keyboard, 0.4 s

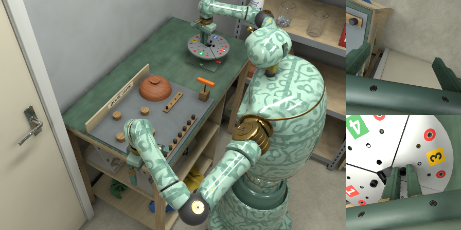R 192 1067 1537, 0 100 1, -74 0 67, 12. L -90 1010 665, 1 100 -1, -39 0 -92, 110. Base. Camera 1178, 2 74 68, 100 -2 0

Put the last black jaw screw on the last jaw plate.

R> r2 z15
